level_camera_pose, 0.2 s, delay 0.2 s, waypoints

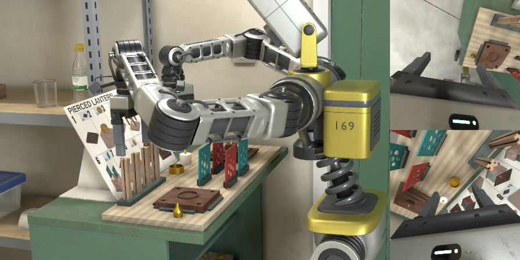R -75 419 1864, 0 100 -1, -87 0 -49, 77. L -156 360 1429, 0 100 0, 41 0 91, 110. Base. Camera 1440, -1 23 97, 100 4 0
R481605716500600499413500451077 L461590607500600500541500591110 B500500500

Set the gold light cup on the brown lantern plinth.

R480625723500600500402500480071 L461590607501600501541499591110
